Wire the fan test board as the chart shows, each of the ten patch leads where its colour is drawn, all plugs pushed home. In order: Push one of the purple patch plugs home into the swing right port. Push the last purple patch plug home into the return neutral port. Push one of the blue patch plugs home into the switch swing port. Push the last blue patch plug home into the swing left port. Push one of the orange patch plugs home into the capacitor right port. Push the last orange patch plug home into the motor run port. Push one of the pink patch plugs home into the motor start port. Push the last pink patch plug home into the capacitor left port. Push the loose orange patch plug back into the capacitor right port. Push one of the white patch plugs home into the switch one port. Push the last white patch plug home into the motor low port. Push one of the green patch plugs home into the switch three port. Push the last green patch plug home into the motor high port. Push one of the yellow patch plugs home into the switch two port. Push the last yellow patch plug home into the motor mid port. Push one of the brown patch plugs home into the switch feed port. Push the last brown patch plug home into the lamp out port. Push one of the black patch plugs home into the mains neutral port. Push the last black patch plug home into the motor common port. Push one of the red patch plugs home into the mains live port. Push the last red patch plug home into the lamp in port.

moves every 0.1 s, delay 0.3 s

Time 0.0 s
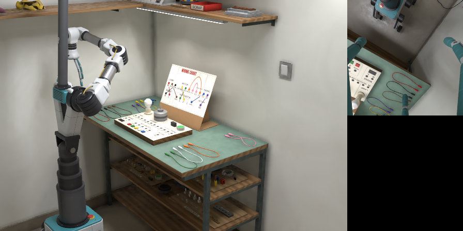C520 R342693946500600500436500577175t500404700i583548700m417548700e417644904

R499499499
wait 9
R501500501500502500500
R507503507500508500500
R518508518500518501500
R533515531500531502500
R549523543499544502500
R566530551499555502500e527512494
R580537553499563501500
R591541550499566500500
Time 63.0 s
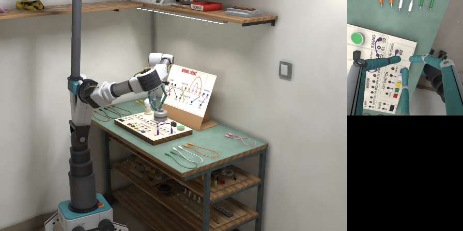C520 R471722900500600500407500462022t500483700i515508700m485509699e465653812

B505498534
B506498543
B507498551
B507498557
B508498563
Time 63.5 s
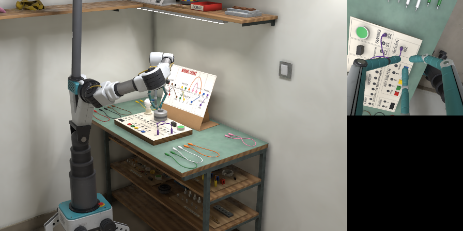C520 R471722908500600500410500456022t500483700i515508700m485509699e472653820

B509498570
B510497575
B511497579
B511497582
B512497585
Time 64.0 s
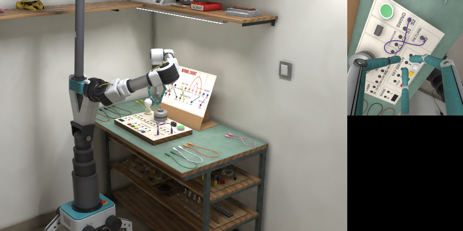C520 R470722934500600500421500438022t500483700i515508700m485509699e489653848

B511497586
B512497586
B511497586
B511497585
B511497583
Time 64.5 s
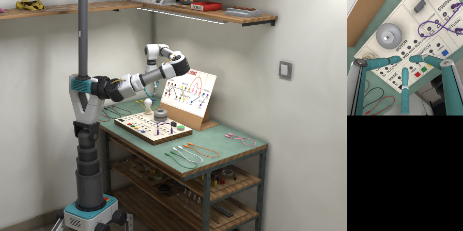C520 R460722968500600500443500418022t500483700i515508700m485509699e503653891

B511497579
B510497575
B509498570
B508498564
B507498557
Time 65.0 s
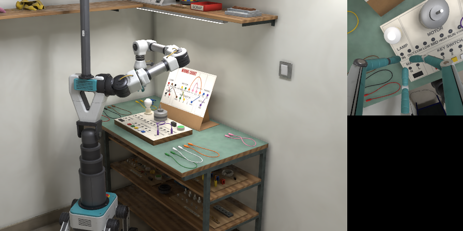C520 R439722998500600500470500405022t500483700i515508700m485509699e503653938

B507498550
B506498543
B505498534
B503499526
R499498498 B502499517
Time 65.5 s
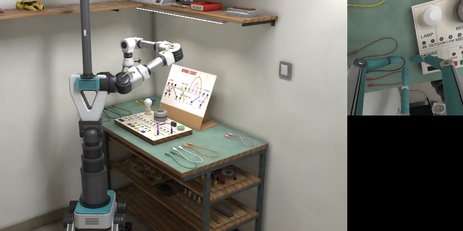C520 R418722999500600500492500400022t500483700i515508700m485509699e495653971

B501500508
hold
hold
hold
R502500505
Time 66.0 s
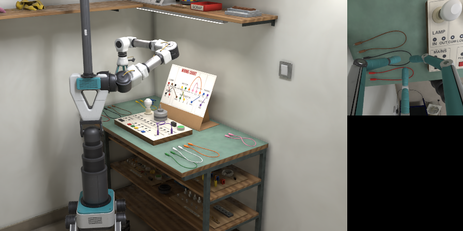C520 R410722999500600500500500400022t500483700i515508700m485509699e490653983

R506500513500499500500
R511502525500495500500
R516503534500489500500
R521504544500481500500
R524504551500473499500e499510508
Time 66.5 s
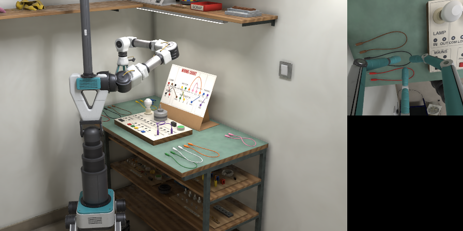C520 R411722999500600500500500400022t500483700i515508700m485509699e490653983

R526504555501464499500e495509511
R526504555501457499500e493509513
R525505554501452500500e491509515
R525504554501450500500e489508516
R525504554501450500500
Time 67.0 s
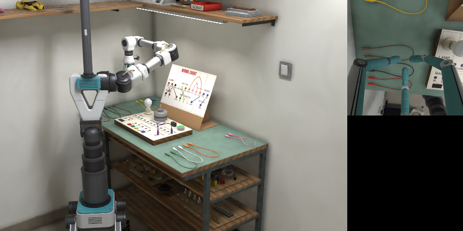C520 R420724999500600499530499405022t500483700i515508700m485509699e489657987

R525504553501450499500
R525504553501450499500
R525505553501449500500
R524508551501449500500
R522512548501449500500
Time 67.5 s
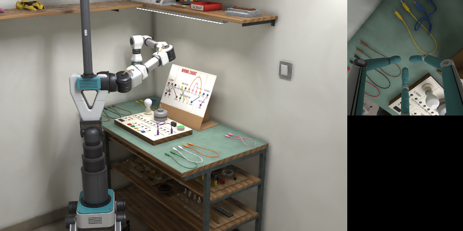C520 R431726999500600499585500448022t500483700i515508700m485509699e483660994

R519520542502450500500
R516528535502450500500e479518521
R513540528502454500500
R511547522501459499500
R508550517501468499500
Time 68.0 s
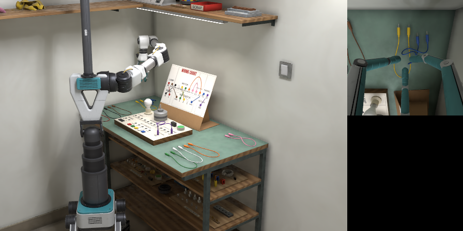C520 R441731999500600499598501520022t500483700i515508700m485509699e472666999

R506546513501476499500
R504535509501486500500
R503525505501493500500
R501514503
hold
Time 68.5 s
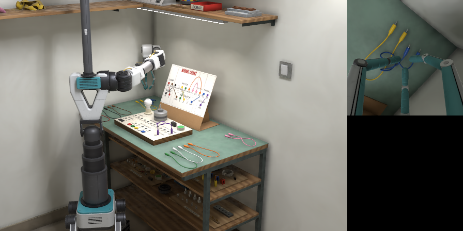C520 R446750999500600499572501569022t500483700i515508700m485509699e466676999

hold
hold
R499498498
hold
R498497498
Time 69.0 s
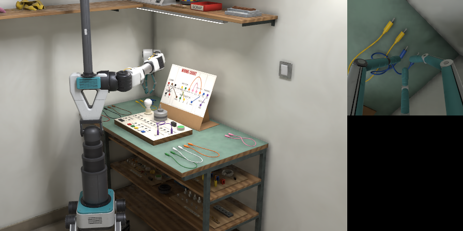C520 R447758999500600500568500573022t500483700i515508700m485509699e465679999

hold
R498497498
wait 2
R499506497
R500514497
R500527496500501499500
R501534497
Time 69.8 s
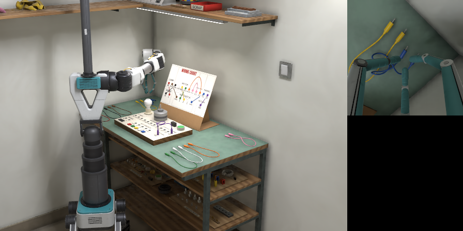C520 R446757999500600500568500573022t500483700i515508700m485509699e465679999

R500535497500501500500
R500529498500501500500
R499519498
R498511498
hold
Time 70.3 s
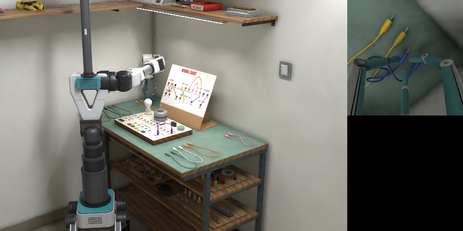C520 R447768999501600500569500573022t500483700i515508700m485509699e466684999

R499501498
hold
hold
Rt500506500i496498500m503498501
hold
